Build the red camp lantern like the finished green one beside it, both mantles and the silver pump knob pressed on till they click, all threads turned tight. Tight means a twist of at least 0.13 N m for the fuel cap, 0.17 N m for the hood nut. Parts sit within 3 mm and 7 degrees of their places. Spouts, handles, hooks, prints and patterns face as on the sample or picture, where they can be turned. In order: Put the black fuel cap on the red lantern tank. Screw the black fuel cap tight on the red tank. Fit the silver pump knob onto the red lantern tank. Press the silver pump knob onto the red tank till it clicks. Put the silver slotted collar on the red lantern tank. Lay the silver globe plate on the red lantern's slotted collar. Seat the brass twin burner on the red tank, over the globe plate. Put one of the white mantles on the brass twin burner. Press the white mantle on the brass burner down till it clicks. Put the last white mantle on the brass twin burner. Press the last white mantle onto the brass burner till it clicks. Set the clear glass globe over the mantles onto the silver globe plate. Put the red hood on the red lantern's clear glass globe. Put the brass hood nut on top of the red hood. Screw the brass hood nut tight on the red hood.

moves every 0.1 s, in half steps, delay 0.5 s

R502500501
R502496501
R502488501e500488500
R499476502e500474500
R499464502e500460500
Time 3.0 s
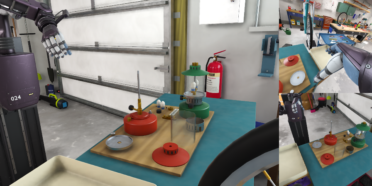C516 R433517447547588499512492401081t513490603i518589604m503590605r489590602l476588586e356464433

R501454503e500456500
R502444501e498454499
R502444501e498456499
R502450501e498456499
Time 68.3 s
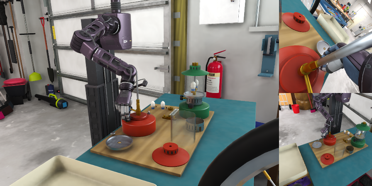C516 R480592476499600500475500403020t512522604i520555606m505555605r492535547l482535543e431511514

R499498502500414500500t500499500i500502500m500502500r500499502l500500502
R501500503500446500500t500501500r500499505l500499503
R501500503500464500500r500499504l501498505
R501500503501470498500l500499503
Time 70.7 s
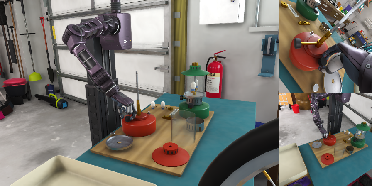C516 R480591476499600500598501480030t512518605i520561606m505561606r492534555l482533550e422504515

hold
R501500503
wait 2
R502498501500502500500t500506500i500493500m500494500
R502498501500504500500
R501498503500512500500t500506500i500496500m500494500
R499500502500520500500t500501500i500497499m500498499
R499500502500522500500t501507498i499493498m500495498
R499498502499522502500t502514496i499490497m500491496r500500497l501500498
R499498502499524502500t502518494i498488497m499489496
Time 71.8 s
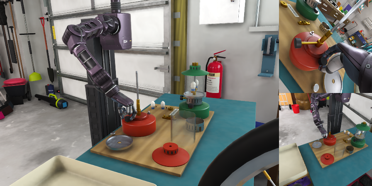C516 R480591476500600500597500478023t512522605i520557606m505557606r492534555l482533550e422505515

R501498503500524500500
R501498503500524500500r500500498l500500498
R501498503500524500500r500500498
R501498503500524500500r500500498l500500498
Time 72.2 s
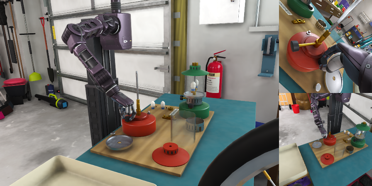C516 R480592476499600500594501465021t512523605i520557606m506557606r492534555l482533549e422503515

R499498504500524500500
R499498504500532500500r500500498l500501498
R501498503498542499500
R502498501498548499500
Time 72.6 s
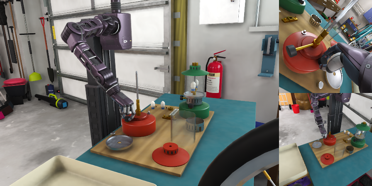C516 R480592476499600500587501450020t513524604i520556606m505556606r492534551l482533547e421502515

R502496501498550499500r500501498l500501498
R502496501498554499500
R502498501500576500500
R503496499500600500500
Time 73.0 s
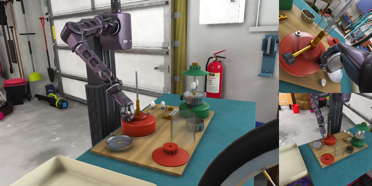C516 R480592476499600500571501429020t513524604i520556606m504556605r492534549l482534545e421502515

R502496501499610502500t501518494m501492497r499501499
R502496501497602501500e552538493
R501496503499566502500
R501496503
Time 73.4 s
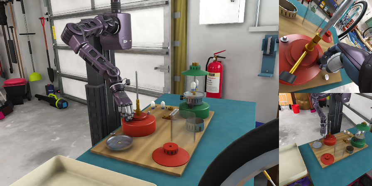C516 R480592476500600500532501405020t512523604i520556606m504555605r492535547l482535543e422504515

R499498502500506500500
hold
R501496503
R501496503500498500500t502510498i500495499m499496499
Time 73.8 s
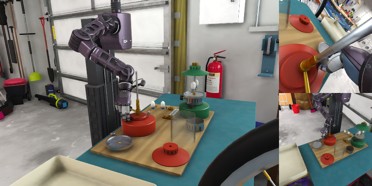C516 R480592475499600500474500403020t511523604i520555606m506556606r491536547l482535543e431511514

R501496503500496500500t500499500i500499500m500499500
R501498503500472500500t500498500i500502500m500502500
R501498503500428500500t500496500i499504500m501504500
R501498503500396500500t500496500i499505500m500504500
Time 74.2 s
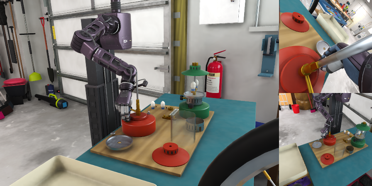C516 R480592475500600500473500404020t511523604i520555606m506556606r491536547l482535543e431511514

R498498503500382500500t500497500
R498500503500398500500t501499500r500499502l500500501
R498500503500432500500i501500499m500500499r500499505l500498504
R501500503500458500500t501501500r500499504l500499504
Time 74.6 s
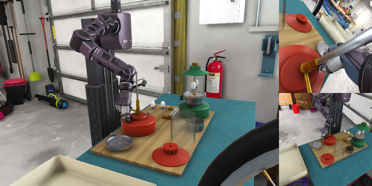C516 R481592475500600500495500400025t511520605i520557606m506558606r491536547l482535543e428508514

R502498501500466500500l501498503
R502498501500468500500r500500502l501499503
R499500502502470501500
R499500504502470501500r500500502
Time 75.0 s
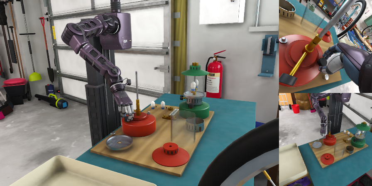C516 R480592476499600500561500421030t512518605i520561606m506561606r491534550l482534545e421502515

R501500503500470500500r500500502l500500501
R501498503498472499500l500500501
R501498503500474500500r500500502l500500501
R501500503500476500500
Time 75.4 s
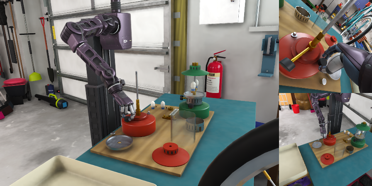C516 R480592476499600500576501435030t512518605i520561605m506560605r491534552l482533548e421502515

R502500504500476500500
R502498504500476500500
R504498505500476500500
R504498505500476500500
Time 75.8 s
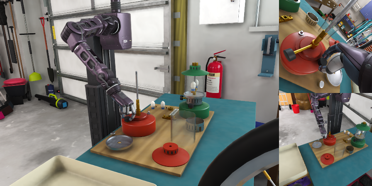C516 R480592475499600500587501450030t512518605i520561605m506561605r491534554l482533550e422501515

R502498504500476500500
R501498503500478500500
hold
hold
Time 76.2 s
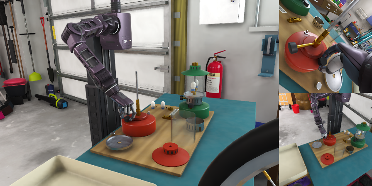C516 R480592475499600500594501467030t512518605i520561605m506561605r491534555l482533550e422503515

hold
Rt501505500i500496500m500495500
R502498501500504500500
R502498501500512500500t500505500i500496500m500495500
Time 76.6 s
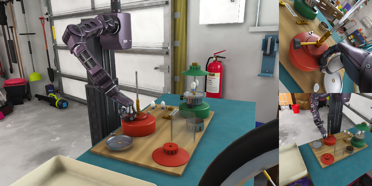C516 R480592475499600500598501479030t512518605i520561605m506561605r491534555l482533550e423505515

R501498503500520500500t500500499i500495500m499500500
R501498503499524502500
R501500503499524502500t501505499i499499500m500496499
R502498501500524500500t501512498i499496499m500493498r500500498l501501498
R499498502500524500500t502514497i499495498m500492497
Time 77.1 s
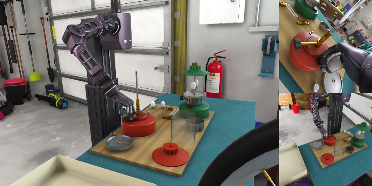C516 R480592475500600500597501475023t513521605i520557605m506557606r491534555l482533550e422504515

R501498503500524500500t501513497i499494498r500500498
R501498503500524500500i499493498r500500498l500500498
R502498504500524500500r500500498
R502498504500526500500t501513496r500500498l500500498
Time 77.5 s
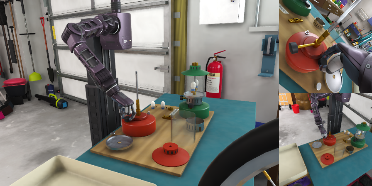C516 R480592475499600500591501460022t512522604i520556606m505557606r491534555l482533549e422502515

R502498504500534500500t501514496r500500498l500500498
R501498503498542499500r500500498
R501498503498548499500m500492497r500500498l500501498
R502498501498550499500r500501498
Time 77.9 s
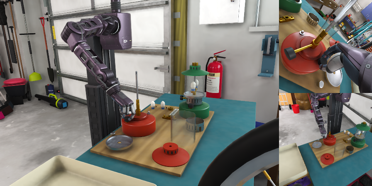C516 R480592475499600500584501445020t512523604i521556605m505556605r492534552l482533547e421501515

R502498501498558499500
R500498500498582499500
R500498500500604500500t502514496r500501498l500501499
R500496500500608500500
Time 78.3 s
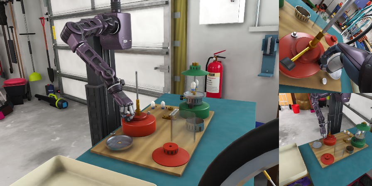C516 R480592475499600500562501422020t512523604i521556605m505556605r492534549l482534544e421502515

R502496501499592502500t503516495i498492498m499491497e548534493
R501496503499556502500t503518495
hold
Ri498491497
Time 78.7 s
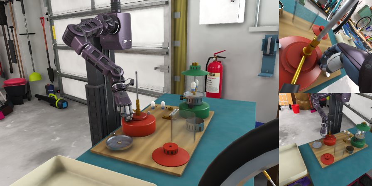C516 R480592475500600500508500400020t512523604i521556605m506556605r492535548l482535543e425506515

hold
R499498502t502516495i499492498
Rt501507498i500496499m500496499
R499496502500496500500t500499500i500501500m500501500
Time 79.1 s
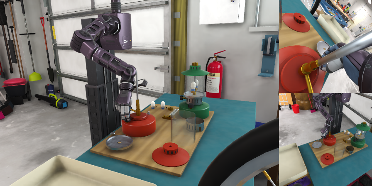C516 R480592475500600500474500403020t512524604i520556605m505556605r492536547l481535543e431511514

R500498500500464500500t500498500i500503500m500503500
R500498500500420500500t500496500i500505500m500505500
R499498502500390500500i500503500
R497500505500382500500m500502500
R497500505500406500500
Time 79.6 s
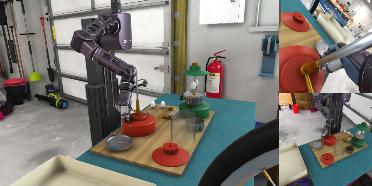C516 R480591475500600500477500403023t513522605i520557605m505557606r492536547l481535543e431511514

R501498503500438500500r500498502l500500502
R503498502501460498500r500498505l501498504
R502500501500470500500r500499504l501498505
R501500503500472500500r500500503l500499503
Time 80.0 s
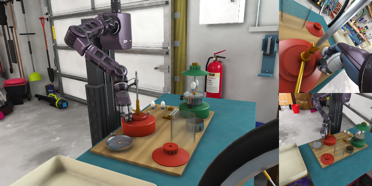C516 R480591475499600500539500408030t513519605i520561605m505561606r492536547l481535543e423504515

R501500503500472500500r500500502l500500502
R501498503502470501500
R501500503500470500500r500500502l500500501
R501500503500472500500l500500501
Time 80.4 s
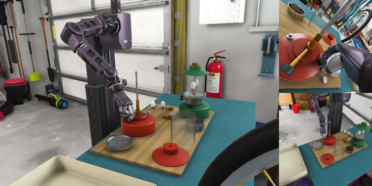C516 R480591475499600500569500427030t513518605i520561605m505561606r492534551l482534547e421502515

R501500503500476500500r500500502
R501498503500478500500r500500502
R502498504500476500500l501499501
R501498506500476500500
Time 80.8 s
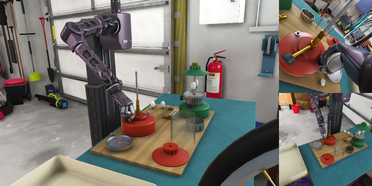C516 R480592475499600500583501445030t513518605i520561605m505561606r492534553l482534549e421501515

R504498505500476500500
R504498505500476500500
R502498504500478500500
R501498503500478500500
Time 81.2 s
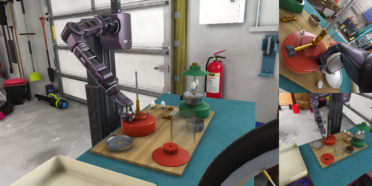C516 R480592475499600500590501457030t513518605i520561605m505561606r492534555l482533549e422502515

R502498501500482500500
R502498501
hold
hold
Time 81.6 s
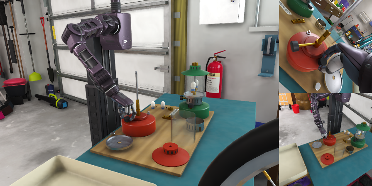C516 R480592475499600500596501474030t513518605i520561605m505561606r492534556l482533550e422504515

Rt500501500i500499500m501498500
R501498503500502500500t500505500i500495500m501494500
R501498503500506500500
R501500503500512500500t500505500i500495500m500494500
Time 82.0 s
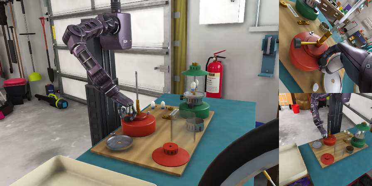C516 R480591475499600500598501479029t513519605i520560605m505561606r492534556l482533550e423505515

R501500503499518502500t500501500i499499500m500498499
R501500503499522502500t500507498i499496499m499495498r500500499l500500499
R499500502500524500500t501514496i499493498m499492496r500500497l500500498
R501498503500524500500t502518494i499491497m499489496
R502498501500524500500t502516495l501500498
R502498501500524500500t502516495i498490497r500500498l501500498
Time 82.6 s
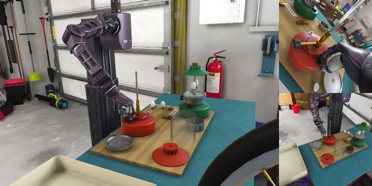C516 R480592475499600500597501474022t513522605i521557606m506557606r492534556l482533550e422504515

R501498503498524499500t502517495r500500498
R501498503500524500500r500500498l500500498
R501498503500524500500
R499498504500532500500t501517495r500500498l500500498
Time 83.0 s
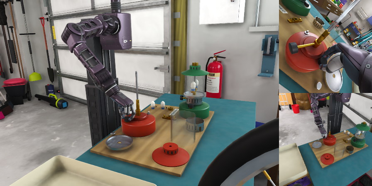C516 R480592475499600500590501457020t513524604i520556605m505556605r492534553l482533548e422502515

R501498503500542500500
R501498503498548499500
R502498501498548499500r500501498l500501499
R502498501498550499500
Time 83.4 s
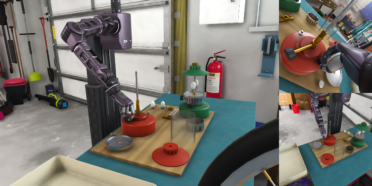C516 R480592475499600500582501443020t513523604i520556605m505556605r492534551l483533546e421501515

R502498501500572500500
R502498501500598500500
R503498499497610501500t501518494i499491498r499501499l500501499
R502498501497604501500e553536492
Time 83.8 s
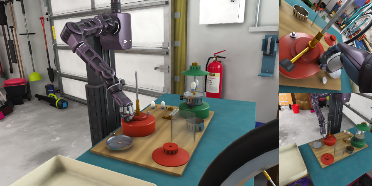C516 R480592475499600500564501423020t513523604i520556605m505556605r492534549l483533544e421502515

R500496500499570502500
R500496500500530500500
R499498502
hold
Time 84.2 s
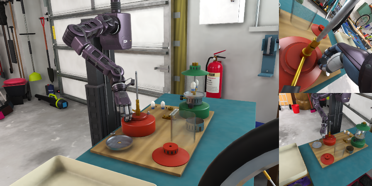C516 R480592475500600500514500401020t513523605i520555605m505555605r492534548l482534544e426508514

hold
hold
R501496503499498502500t502514496i499493498m500493498r500501500
R499498502499488502500t501506499i499497499m500497499
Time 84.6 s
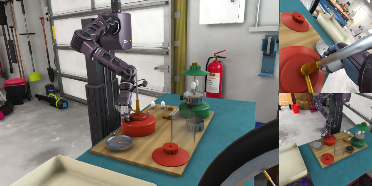C516 R480592475500600500473500404020t512523604i520555605m505556606r491535547l482535543e431510513

R499498502500450500500t500499500i500501500m500501500r500499500
R499498502501410498500t500497500i500503500m500503500r500499500
R498498503502388501500t500496500i500505500m500505500
R499498504500388500500m500504500
R501498503500414500500r500500501l500500501
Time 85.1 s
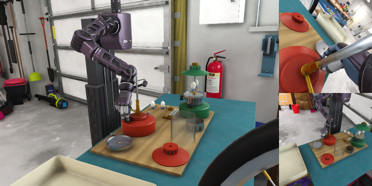C516 R480592475499600499476499403021t512523604i520556605m505556606r491536547l482535543e431510513

R501500503500446500500l501498502
R501500503500464500500r500499505l500499504
R501500503501470498500r500499504l500499503
R501498503501470498500m501499499
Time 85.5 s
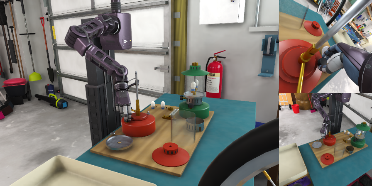C516 R480591475499600500534500406028t512519605i520559605m505560606r492535547l482535543e422503515

R501500503500470500500i500499500r500500502l500500501
R501500503502470501500l500500501
R501500503500470500500r500500502l500500501
R502498501498474499500r500500502l501500501
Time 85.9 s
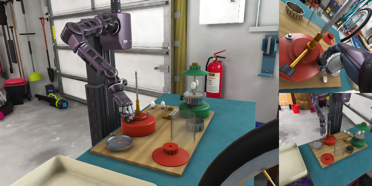C516 R480592475499600500569500428031t512518605i520561605m505561606r492534551l482533546e421502515

R501500503499476502500l501500501
R502500504499478502500r500500502l500500501
R502498504500476500500r500500501l500500501
R502498504500476500500l500500501
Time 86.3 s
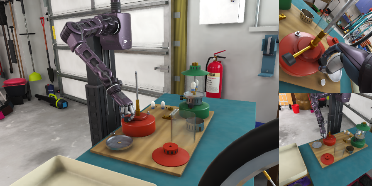C516 R480592475499600501581501442030t512518605i520560605m506560605r492534553l482533547e421501515

R502498504500476500500
R502498504500478500500l500500501
R502498504500478500500
R502498504500480500500
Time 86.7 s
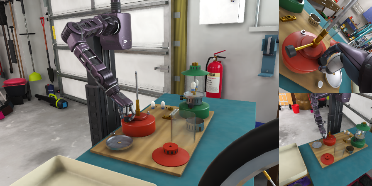C516 R480592475499600500590501456030t512518605i520560605m506560605r492534555l482533549e422502515

R501498503500488500500
hold
R502498501
hold
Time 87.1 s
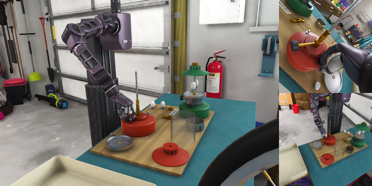C516 R480592475499600500596501473030t512518605i520560605m506560605r492534555l482533550e422504515

Rt500503500i500497500m500498500
Rt500506500i500494500m500496500
R501498503500502500500m500496500
R501498503500510500500t500505500i500499500m500495500
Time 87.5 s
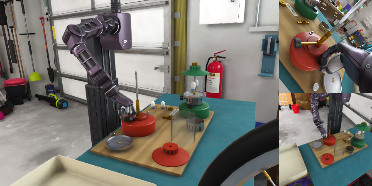C516 R480592475499600500598501478030t512518605i520560605m506560605r492534555l482533550e423504515

R501500503500518500500t501504499i499497499m499499500
R501500503500522500500t501511497i499493498m499496498r500500498l501500499
R501498503500524500500t502515495i499491497m499494497l501500498
R501498503499524502500t501512497i499492498r500500497
R500498500499522502500l501500498
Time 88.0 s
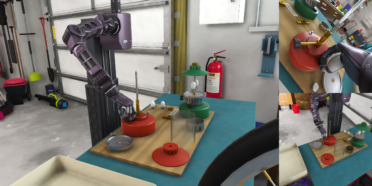C516 R480592475499600500597500476023t512522605i521557606m506557605r492534555l482533550e422504515

R502498501500522500500r500500498l500500498
R501498503500524500500t501512496i498492498r500500498
R501498503500524500500t501513496r500500498l500500498
R501498503500524500500t501514496m500494498r500500498
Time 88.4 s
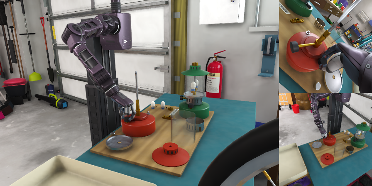C516 R480592475499600500593501462020t512524604i521556605m505557605r492534554l482533549e422503515

R499498504500530500500i499491498r500500498l500501498
R501498503500540500500r500501498
R501498503498546499500m500493498l500501498
R502498501498550499500t502514496i498491497r500501499
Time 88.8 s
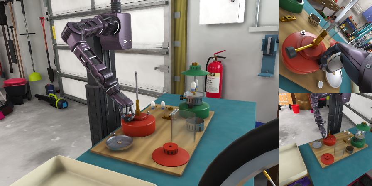C516 R480592475499600500585501447020t512523604i520556605m505557605r492533551l482533546e422501515

R502496501498550499500t502515495r500501499l500501499
R502498501500568500500
R500498500500594500500t502516495
R502496501500608500500i498491497m500493497r499501499
